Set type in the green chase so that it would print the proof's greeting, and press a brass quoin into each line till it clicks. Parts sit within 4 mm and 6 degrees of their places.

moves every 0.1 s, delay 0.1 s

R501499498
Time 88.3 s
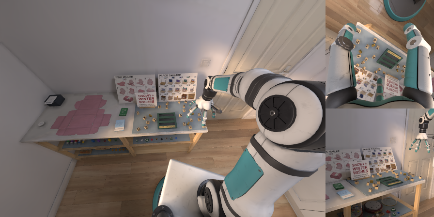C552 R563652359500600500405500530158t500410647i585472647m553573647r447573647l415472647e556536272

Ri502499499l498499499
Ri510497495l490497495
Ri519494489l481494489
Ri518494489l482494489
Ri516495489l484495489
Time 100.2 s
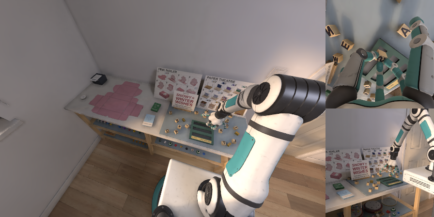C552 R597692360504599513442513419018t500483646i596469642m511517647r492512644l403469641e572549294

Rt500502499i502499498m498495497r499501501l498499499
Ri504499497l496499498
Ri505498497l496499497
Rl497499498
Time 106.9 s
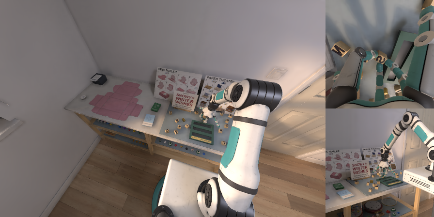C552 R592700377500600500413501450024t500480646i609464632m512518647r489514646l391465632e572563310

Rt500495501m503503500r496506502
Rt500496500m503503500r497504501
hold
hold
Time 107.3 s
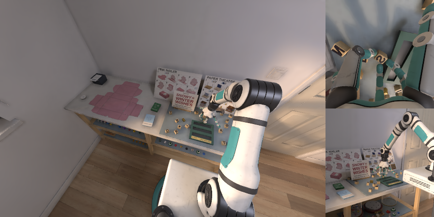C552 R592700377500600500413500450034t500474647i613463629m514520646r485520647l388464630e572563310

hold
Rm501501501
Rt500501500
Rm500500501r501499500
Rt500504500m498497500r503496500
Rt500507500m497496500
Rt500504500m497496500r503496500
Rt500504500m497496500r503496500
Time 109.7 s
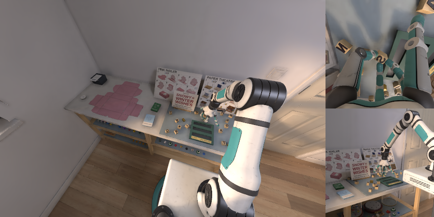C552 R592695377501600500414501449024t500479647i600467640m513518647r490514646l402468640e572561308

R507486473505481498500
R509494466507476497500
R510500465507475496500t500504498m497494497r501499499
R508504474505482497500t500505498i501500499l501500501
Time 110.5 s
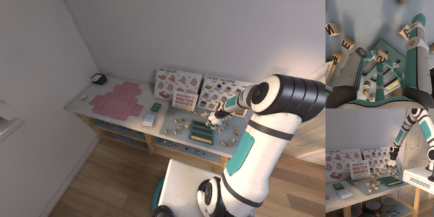C552 R597692361504599513443513419024t500480647i600467640m513518647r490514645l403469641e572549294

hold
R500500499
R499504499499502498500
R498509500499504496500
R498510500500504497500
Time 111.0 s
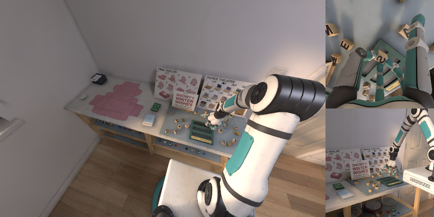C552 R597694361506599512442513420024t500480647i600467640m513518647r490514645l404469642e572550295

R500508499
R501504498
R501502498
R500501497
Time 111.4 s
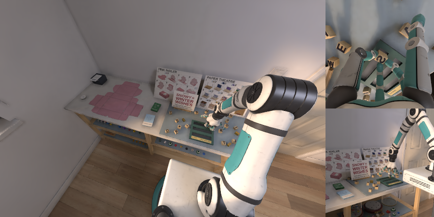C552 R597697361508599512440515421024t500480647i600468640m513518647r490514645l404469642e572551297

R500501496499500500500
R501501498493500502500
R502503501488500504500t500504498i502499498m498495498r500499500
R504504501490500503500t500501499i501500499m499499499r500501500
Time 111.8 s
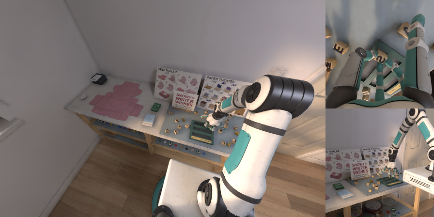C552 R597697361506600506440508420024t500479647i600468640m513517647r490514645l404469642e572552299

R504504500495500501500t500500499i501500500m500501500
R504502499t500499500m501501500r500501500
Rm501501500r499501500
Rt500499500m501501500r499501500
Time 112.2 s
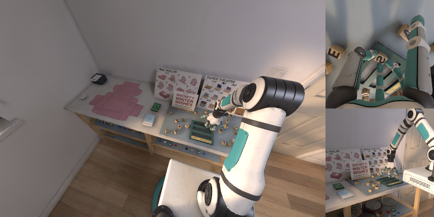C552 R598699361505600499440502420026t500478647i599468641m513519647r490515646l404469642e574556302

Rt500497500i499500500m502503500r498503500
Rt500495500i499500501m503504500r497504500
Rt500496500i498500501
R500498499t500498500i498500501m502502500
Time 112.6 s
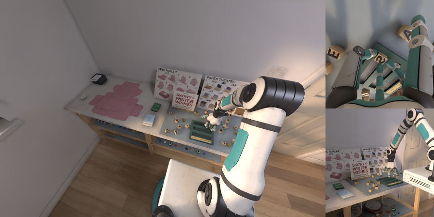C552 R598699361505600499440502420033t500475647i599468640m515521647r488518645l404469642e574556302

R500494499i500500501
R500489500500502500500i506498496m500499500r499501501l494498496
R502484503500510500500i511497492m499499500r499501501l489496492
R503483507501520501500i510497492r499502501l488496491
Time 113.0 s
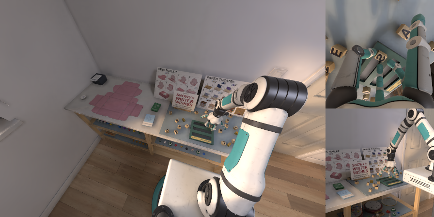C552 R598696361505600499438502422036t500473647i601467639m516522647r486519646l402468641e574555301

R506487512502532501500i508498493l489496492
R508493517502542500500r499501500l493498494
R508496519502548500500i504499497l495498496
R508497519502550500500i503499498
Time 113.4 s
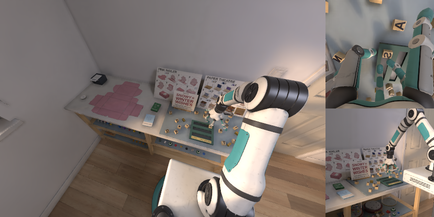C552 R601692367504600499407503463037t500473647i607465634m515522647r485521646l390464631e574555301

R509497518502550500500i504499497l498499498
R509497518502550500500i503499497
R509497518502550500500i503499497
R508498519502550500500l497499498
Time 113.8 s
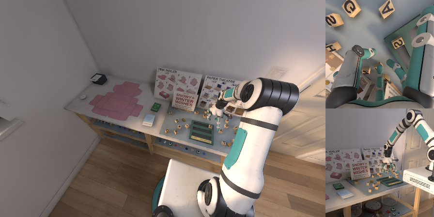C552 R604691376503600499407503536037t500473647i611464631m515522647r485521646l389464631e576559305

R508499519502550501500
R508500519501550501500l497499497
R509501518501550500500l499500499
R509502519501550500500
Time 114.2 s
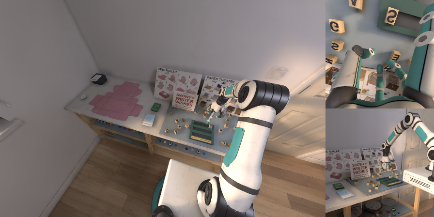C552 R608691384501600499456501590037t500473647i613464629m515522647r485521646l387463628e578564309

R508501519501550501500
R508501518501549501500
R504501518501547500500
R498501518501542500500
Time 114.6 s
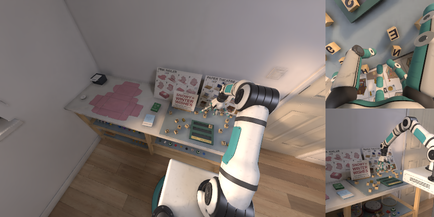C552 R611692392500600499528501596037t500473647i613464629m515522647r485521646l387463629e580571313

R485502517501530500500
R476503514501518500500
R477504509500508500500
R484504505
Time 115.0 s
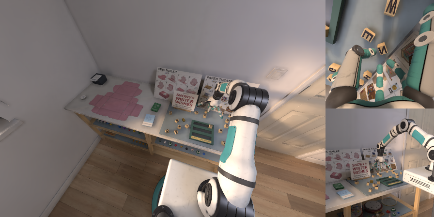C552 R604693399500600500562500578037t500473647i613464629m515522647r485521646l387463629e578576317

R493502502
R498500500501500500500
hold
hold
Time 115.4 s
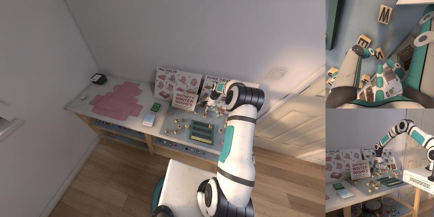C552 R601695401500600500563500578037t500473647i613464629m515522647r485521646l387463629e576577318

R501505498
R501511498t500502500m499498500r501499500
R501512499t500506500m497495500r502496500
R501509499
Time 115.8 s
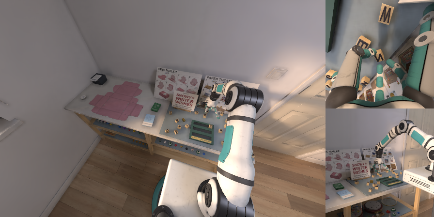C552 R601698400500600500563500578035t500474647i613464629m515521647r485521646l387463629e576578319

R500505499t500506499m497495499r503496500
R500502499t500506499m496495499r503496500
Rt500503499i499500501m498498499r501498499l501500501
Rt500505497i496501504m497497498r503495497l505501504
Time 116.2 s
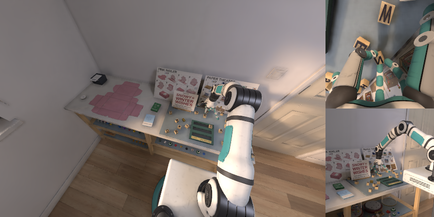C552 R601700401500600500563500578026t500480647i613464629m512516647r487518648l387463629e576580320

Rt500506496i494502505m497497497r504494496l506502505
Rt500504498i494502505m499499499r503496497l506502505
Rt500503499i494502505l506502505
R501494498i494502505l506502505
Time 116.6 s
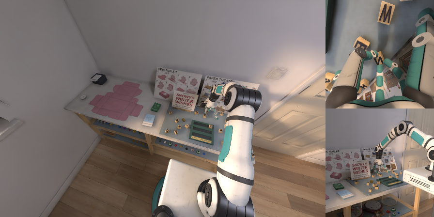C552 R601700401500600500563500578025t500480646i607465634m511515646r487518647l393465634e576580320

R501488498i494502504m499500500r502496498l506502504
R505480497i497501502l506502504
R511476495t500503499l504501502
R519480488500497501500i499500501l501501501
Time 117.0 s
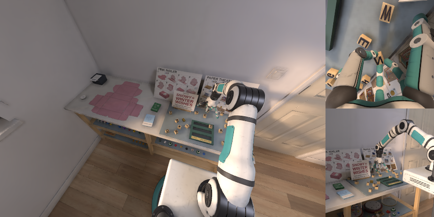C552 R602694400500600500563500578025t500480647i601467639m511515646r487518646l400467639e576577318

R521487479498493501500
R509492467497486501500i498500501l499500500
R491494458496479502500t500503498i501500499
R478496451495474503500i501500499
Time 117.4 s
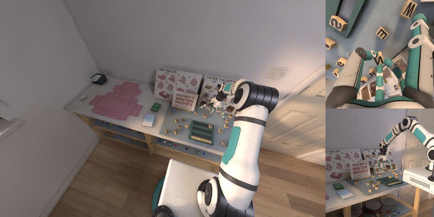C552 R607689389499600497550503586025t500480647i600467640m511515646r487518646l400468639e578570313

R472499449495471503500t500504498i499501501m498500499r503495498l502500501
R471503452495472504500i497501502m498499499l503501501
R474506458495476504500i496501502l503501502
R483507471497483503500r503495497l503501501
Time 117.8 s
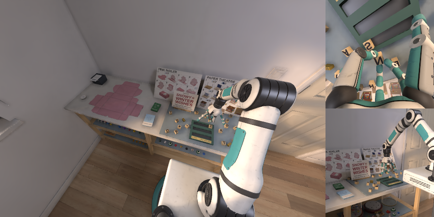C552 R596690369497599490512511599025t500480646i599468640m511515646r486518647l402468640e574559305

R491506483498491502500i498501501
R496503492499496501500t500503499m499500500l501500501
Rt500502499i501500500m500501500r503496498l498499499
Ri502499499l497499498
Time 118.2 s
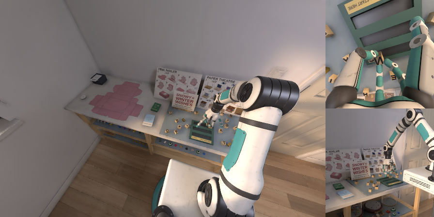C552 R592692362496599487498513599025t500480646i597469641m511515646r486518646l404469641e572557303

R501499499i503499498l497499498
R501500499l497499498
R501504499499501500500
R500507499
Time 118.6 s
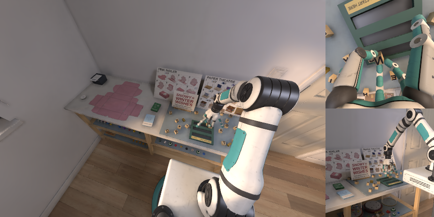C552 R592693362496599487499513599026t500480646i599468640m511516646r487518646l401468639e572557303

R500508499
R501507499
R502504499500500499500
R502502499
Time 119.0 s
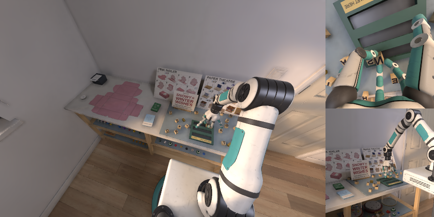C552 R592696362496599486499514599026t500480646i600468639m511516646r487518646l400467639e573559305

R501501501
R501501501501500499500
R500502499507500497500
R500502495512500495500t500502499i501500500r502497498
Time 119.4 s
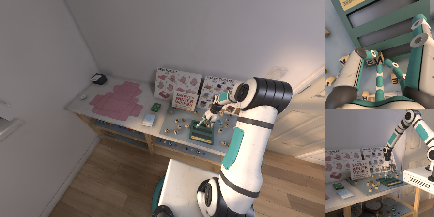C552 R592697363498599487499513599026t500479647i600468639m511516646r487518646l400467639e573559306

R501502494510500496500t500501500r500499500
R502503496504500498500t500500499i499500500m501500500r499501500
R503502498501500499500t500499500i499500500m501501500
R502501498r499501500
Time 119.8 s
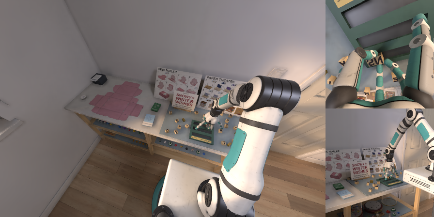C552 R593699362503600498500502600027t500479646i600468639m511516646r486519646l400467639e572556303

Rt500499500m501502500r499501500
Rt500497500m502503500r498503500
R501499499
Rt500497500i505498497r499502500l495499497
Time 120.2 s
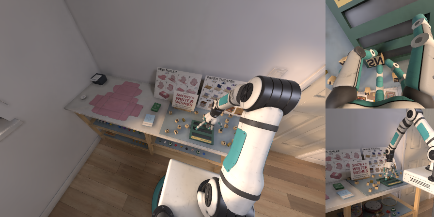C552 R593699362503600498500502600032t500477646i600468639m513518646r485521646l400467639e572556303

R501498499t500498500i508497494m502502500r500500501l491497494
R500494499i509497493m501501501r501499500l491497493
R497489498500501500500i508498494m501501501l492497494
R487485497500504500500i506498495
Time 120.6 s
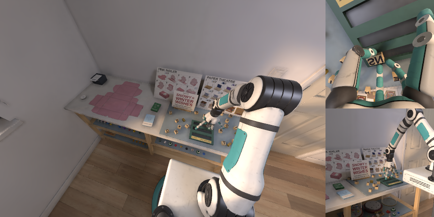C552 R593697362503600498500502600036t500474646i607465634m515520646r485521647l391465633e572555302

R474483496501508500500l497499498
R459486495501514500500l496499496
R448490493501518501500i502499498
R442493492501519501500
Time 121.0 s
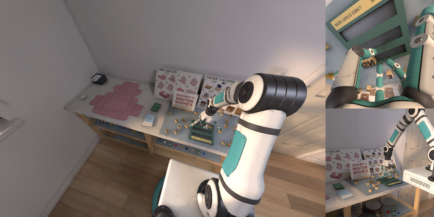C552 R580691360503600499516501599036t500474646i610464632m515521647r485521646l389464631e566550298

R440494491501519501500i503499497
R440495491501520501500i501500499
R441497491501520501500
R441500491500520502500i501500499
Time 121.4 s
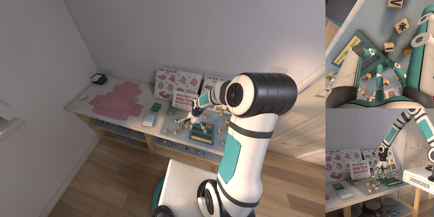C552 R554689357503600500544499590036t500474646i612464630m515521647r485521646l387463629e554547294

R441502492500520502500
R440504492501520502500
R441505492501520501500
R445506492500518501500
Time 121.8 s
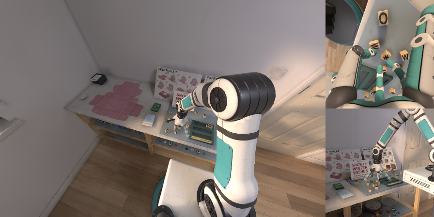C552 R528691354501600500568499573036t500474646i611464631m515521647r485521646l387463629e543547293

R453506493500516502500
R468506495501511502500
R483505497501506501500
R493503498500503501500
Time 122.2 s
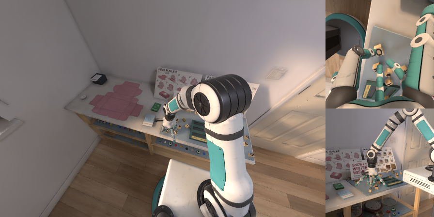C552 R511694351501600500581499558036t500474646i611464631m515521647r485521646l387463629e534549294

hold
hold
hold
R500505499500499500500
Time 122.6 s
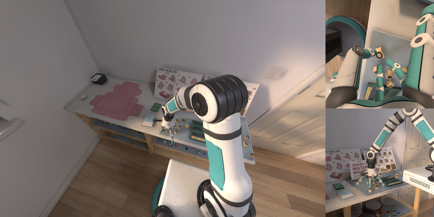C552 R510694351500600500582500557036t500474646i611464631m515521647r485521646l387463629e533550295

R499512500500498500500t500502500m499498500r501499500
R500513500t500505500m497495500r503496500
R500509499
R501505499t500505500m497495500r503496500
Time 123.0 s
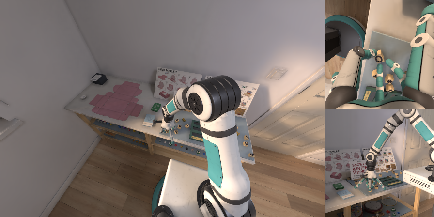C552 R509699351500600500581500558030t500477647i611464631m514519647r486519647l387463629e532552297

R501502499t500505500m497496500r500499500
Rt500503499i501500499m498498499r501498499l501500501
Rt500505497i499500501m497496497r503495497l504501504
Rt500505496i495502504r505493496l506502505
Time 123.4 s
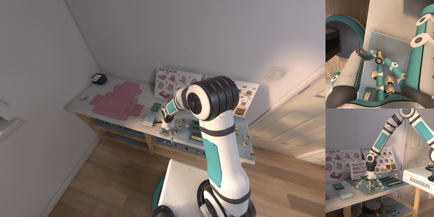C552 R509700351500600500581500558026t500480647i611464631m511515647r487519647l388463629e532553298

Rt500507496i493502506m496496497r506492496l506502505
R500498499t500505498i493502506m497498499r505493497l506502505
R500494499t500504499i494502504m498500500r503495498l506502505
R501488499i499500501l506502505
